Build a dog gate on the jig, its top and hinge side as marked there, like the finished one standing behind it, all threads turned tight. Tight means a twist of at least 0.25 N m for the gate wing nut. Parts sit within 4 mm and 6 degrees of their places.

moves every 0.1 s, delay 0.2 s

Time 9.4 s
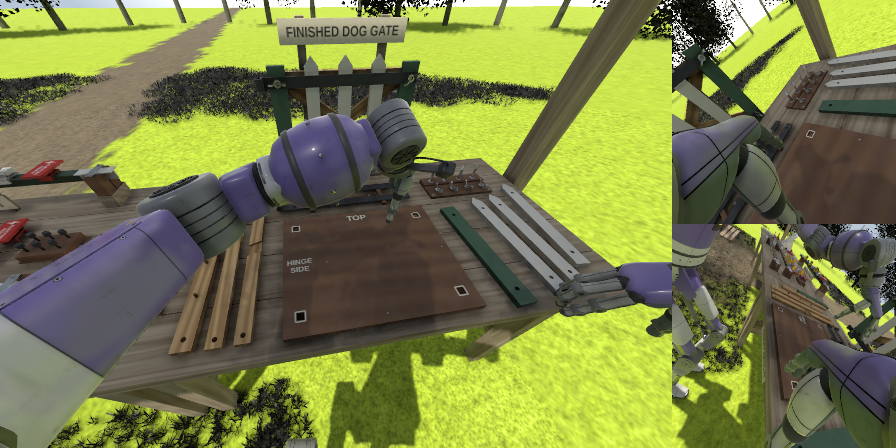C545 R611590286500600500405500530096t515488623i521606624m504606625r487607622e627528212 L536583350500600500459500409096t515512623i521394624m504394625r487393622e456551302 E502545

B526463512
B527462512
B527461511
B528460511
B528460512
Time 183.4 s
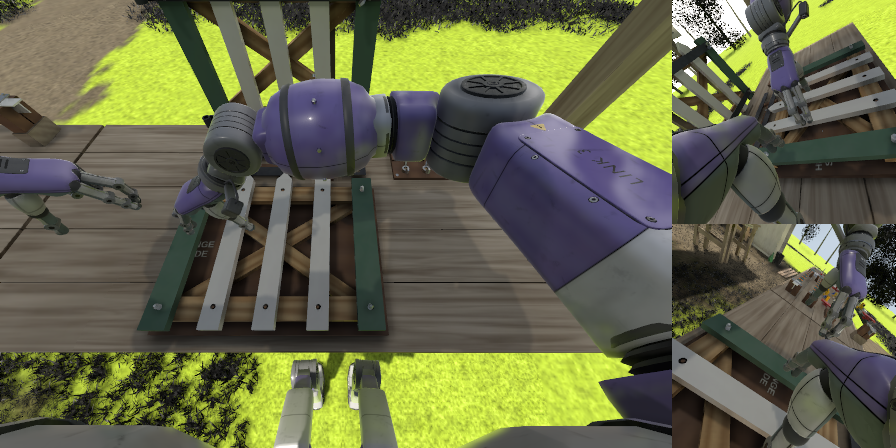C560 R443598304500600499400500499096t515488623i523605624m506606626r490540566e541542305 L394586303500600500414500449096t515512623i523394624m506394625r490460566e375521222 E500560

R528500528500520500500t500515501i500486501m500488500e528494503 L528506528500487501500t500485501i500511501m500512500
R535500534500525500500t500513500i500488500m500487500e533497501 L535507536500483501500t500487500i500511500m500512500
R540500539500528500500t500513500i500489500m500487500e535499498 L540508541500480500500t500487500i500511500m500512500
R542501541500530500500t500514500i500489500m500488500e533501497 L542509543500479500500t500486500i500511500m500512500
R542501541500531500500t500506500i500489500m500488500e529501496 L543509544501479500500t500493500i500511500m500512500
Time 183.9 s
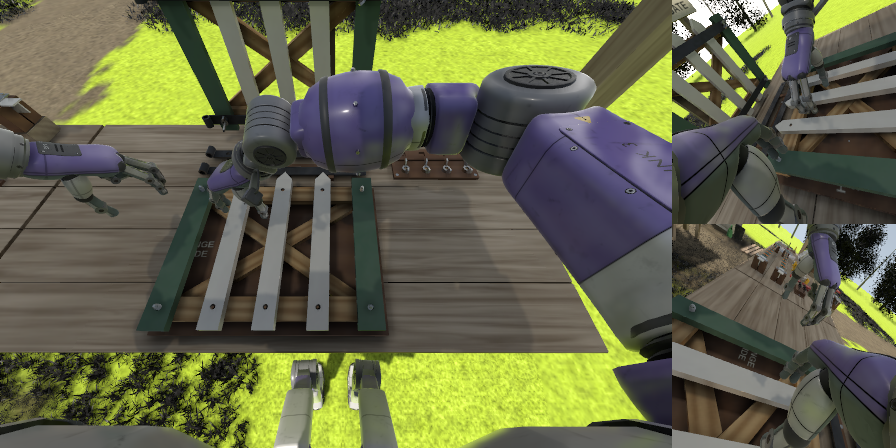C560 R458598319499600499406500535064t515508624i523586626m506589625r490540566e555541305 L408589317500600499429499430066t515492624i523410626m506410625r490460566e375526232 E500560

R542502541500531499500t500504500i500495500m500490500 L544510544501479500500t500496500i500511500m500511500
R542500542500531499500t500502500i500496500m500495500 L544509545501478500500t500498500i500504500m500505500
R542501542500531500500t500503500m500497500 L544510545501478501500i500504500m500503500
R543501543500532500500t500501500 L544510546501478501500t500498500m500502500e526520555
R544501543500532499500t501510499i500494499m500494499r500500498 L544510546501478501500t501490499i500507499m500506499r500500498
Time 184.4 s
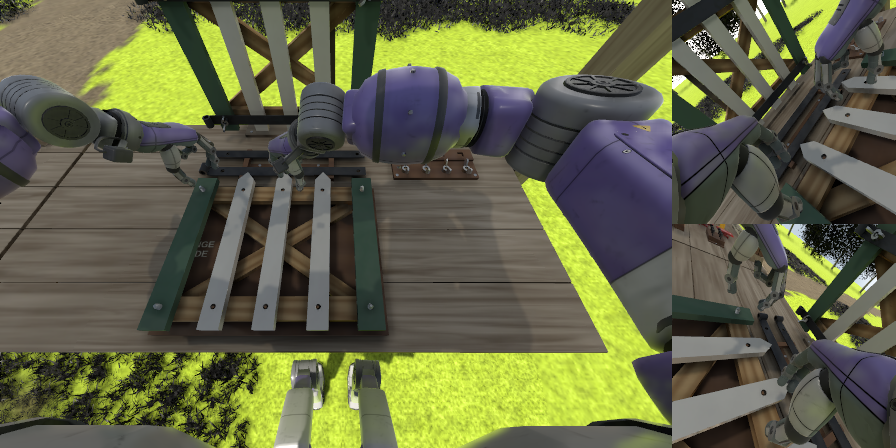C560 R480599340499600499439500580044t515517624i523576626m506576625r490540566e568542303 L431594340500600499460499408044t515483624i523423626m506424625r490460566e381537256 E500560

R542501541500531499500t500502500i500498500m500499500r499500500e505497499 L542510545501478501500t500498500i500502500m500501500r499500500
R540503540500530499500t500499500i500501500r500500501 L540513542501479501500t500501500i500499500m500499500
R534514535501525499500r500500501 L532523533501483501500r500500501
R526527525500519499500 L521534522500489501500
R514534513500511499500 L509537511500494500500t500501500
